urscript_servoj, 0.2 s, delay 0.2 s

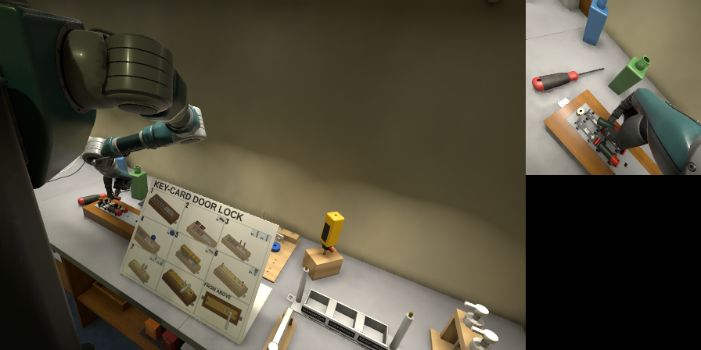R joints 63 11 -104 80 -145 71 -70, 523 71 92, -12 12 -98, 92 -35 -16, 1, tips 15 36 124, 16 59 126, 7 45 63, -10 42 56, -22 42 51. Torso joints 905. Base. Camera -395 -277 637, 88 -21 -42, -18 -98 11
servoj([1.0965, 0.1950, -1.8110, 1.4002, -2.5304, 1.2469, -1.2170])
rq_move(252)
set_thumb([0.015, 0.036, 0.124])
set_index([0.016, 0.059, 0.126])
set_middle([0.007, 0.045, 0.063])
set_ring([-0.010, 0.042, 0.056])
set_little([-0.022, 0.042, 0.051])
set_torso([0.905])
set_base([0.000, 0.000, 0.0000])

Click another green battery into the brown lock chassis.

servoj([1.0749, 0.0353, -1.8077, 1.2550, -2.5546, 1.4676, -1.0440])
rq_move(255)
set_thumb([0.018, 0.045, 0.121])
set_index([0.018, 0.050, 0.123])
set_middle([0.007, 0.046, 0.062])
set_ring([-0.010, 0.043, 0.056])
set_base([0.000, 0.000, 0.0003])
